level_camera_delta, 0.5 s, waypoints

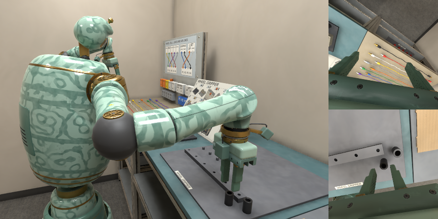R 175 313 484, 0 100 1, 35 1 -94, 33. L -305 115 1269, 16 98 13, -65 0 76, 110. Base. Camera 388, 0 24 97, 100 0 0

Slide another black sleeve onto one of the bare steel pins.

R501541499499500499500 L500499501 B500500500
